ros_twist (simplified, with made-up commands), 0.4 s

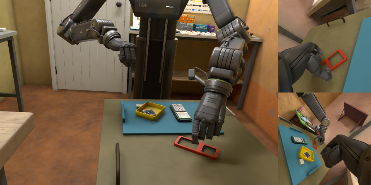R 474 -43 129, 40 31 -86, 51 70 49, 0, tips 18 37 68, 15 40 104, 5 36 63, -9 34 56, -19 33 50. L 671 161 30, 0 0 -100, -93 36 0, 30, tips 13 -10 91, 13 -69 91, 5 -37 62, -8 -34 56, -18 -33 50. Base. Camera 1145 59 331, -92 -10 -38, -13 99 6

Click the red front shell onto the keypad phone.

right_twist: {linear: {x: 0.000, y: 0.000, z: 0.000}, angular: {x: 0.00, y: 0.00, z: 0.00}}
right_gripper: {position: 0.000}
right_thumb: {thumb_x: 0.000, thumb_y: 0.000, thumb_z: 0.000}
right_index: {index_x: 0.000, index_y: 0.000, index_z: 0.000}
right_middle: {middle_x: 0.000, middle_y: 0.000, middle_z: 0.000}
right_ring: {ring_x: 0.000, ring_y: 0.000, ring_z: 0.000}
right_little: {little_x: 0.000, little_y: 0.000, little_z: 0.000}
left_twist: {linear: {x: 0.000, y: 0.002, z: -0.055}, angular: {x: 0.00, y: 0.00, z: 0.00}}
left_gripper: {position: 0.030}
left_thumb: {thumb_x: 0.000, thumb_y: 0.000, thumb_z: 0.000}
left_index: {index_x: 0.000, index_y: 0.000, index_z: 0.000}
left_middle: {middle_x: 0.000, middle_y: 0.000, middle_z: 0.000}
left_ring: {ring_x: 0.000, ring_y: 0.000, ring_z: 0.000}
left_little: {little_x: 0.000, little_y: 0.000, little_z: 0.000}
cmd_vel: {linear: {x: 0.000, y: 0.000}, angular: {z: 0.000}}
